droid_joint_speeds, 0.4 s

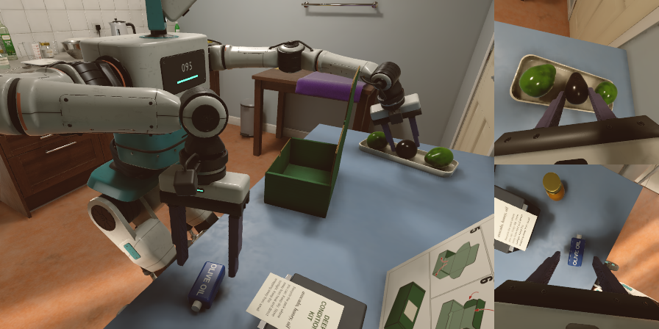R joints 123 69 -124 111 -85 86 -59, 414 -376 57, 2 -9 -100, -99 -14 0, 81. L joints 94 14 -107 33 -102 68 -63, 752 307 56, 41 31 -86, 90 -3 43, 57. Torso joints 259. Base. Camera 611 -674 438, -34 81 -48, 92 39 1

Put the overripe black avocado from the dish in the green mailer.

[0.00, 0.01, 0.00, 0.00, 0.00, 0.00, 0.00, 0.40, 0.00, 0.00, 0.00, 0.01, 0.00, 0.00, 0.00, 0.57, 0.000, 0.000, 0.000, 0.000]
